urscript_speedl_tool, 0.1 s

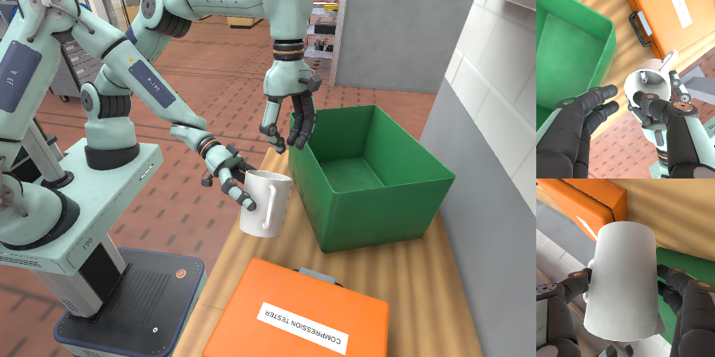R -22 467 490, 70 36 -62, 40 52 75, 98, tips 0 -63 177, 15 57 178, -15 59 178. L 43 338 544, 3 99 -13, -76 -7 -64, 23, tips 0 24 176, 15 -22 178, -15 -23 179. Camera 627, -1 63 77, 100 1 0

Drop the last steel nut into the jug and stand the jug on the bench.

speedl(in_tool([0.013, 0.117, -0.045, -0.19, 0.10, 0.62]), a=5) # right
rq_move(115) # right
set_thumb([0.000, 0.000, 0.000]) # right
set_index([0.000, 0.000, 0.000]) # right
set_middle([0.000, 0.000, 0.000]) # right
speedl(in_tool([0.011, -0.049, -0.030, 0.23, 0.01, -0.01]), a=5) # left
rq_move(215) # left
set_thumb([0.000, 0.000, 0.000]) # left
set_index([0.000, 0.000, 0.000]) # left
set_middle([0.000, 0.000, 0.000]) # left
